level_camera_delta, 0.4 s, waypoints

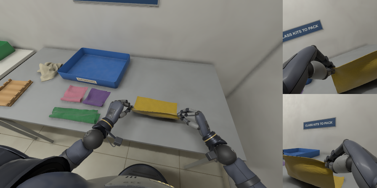R 191 505 263, -70 45 55, 12 -69 72, 0, tips 13 40 125, 22 48 125, 4 51 126, -13 47 122, -28 49 109. L -56 503 306, 52 66 55, -12 69 -71, 0, tips 14 -39 125, 21 -48 125, 3 -48 126, -13 -47 122, -28 -49 110. Base. Head 10 52. Camera 642, 0 79 61, 100 0 0

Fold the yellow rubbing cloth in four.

R494528463500500500501t503522492i498492496m500493497r500501500l500500500 L494529463500500500500t503479492i499510496m501506497r500500500l500500500 B500500499 E500500
